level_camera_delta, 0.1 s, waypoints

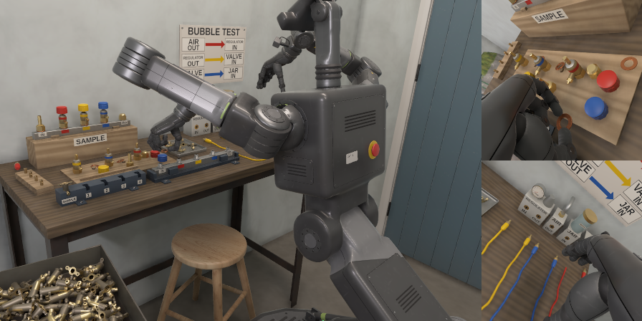R 126 244 1440, 0 100 0, -69 0 73, 96, tips 15 -12 123, 21 106 124, 4 106 125, -13 107 122, -28 104 102. L -219 428 1191, 0 100 0, 100 0 9, 9, tips 18 -30 107, 18 -63 109, 6 -44 64, -10 -41 58, -22 -41 52. Base. Camera 479, 2 35 94, 100 -6 0

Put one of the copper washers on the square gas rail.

R500501500 L571488499500506500491t500496498i501505498m500500500r500500500l500501500 B500500500
